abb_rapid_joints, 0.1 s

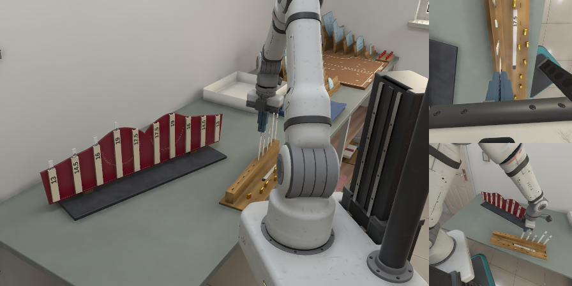R joints 102 31 107 1 42 -150, -43 -506 173, 1 0 -100, -74 67 -1, 1. Torso joints 532. Base. Camera 461 682 768, -25 -85 -46, -97 26 4
MoveAbsJ [101.7,31.1,106.7,0.6,42.1,-150.2], vmax, fine, tool0;
g_MoveTo 0.8;
Set_torso [531.9];
Set_base [0.0,0.0,0.0];

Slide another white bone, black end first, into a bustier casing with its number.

MoveAbsJ [101.7,30.5,106.5,0.4,42.9,-150.0], vmax, fine, tool0;
g_MoveTo 0.0;
Set_base [0.1,0.0,0.0];
